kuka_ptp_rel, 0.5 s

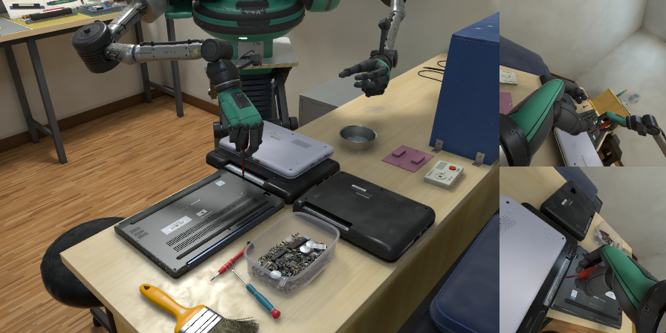R joints 67 42 -70 112 49 -73 30, 490 -68 99, -5 -15 -99, 81 57 -12, 9, tips 16 33 124, 24 59 126, 6 57 125, -10 43 56, -22 42 51. L joints -66 59 31 138 41 22 95, 363 211 207, 36 -93 -2, -93 -36 -3, 42, tips 15 -18 124, 23 -75 126, 6 -75 125, -10 -40 66, -21 -39 60. Torso joints 228. Base. Camera 1373 -137 584, -85 8 -51, 11 99 -2

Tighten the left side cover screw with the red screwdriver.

R: PTP_REL {A1 4.20, A2 -3.64, A3 0.53, A4 -17.14, A5 38.32, A6 -1.71, A7 -76.11}
R: GRIP(0.6)
L: GRIP(42.0)
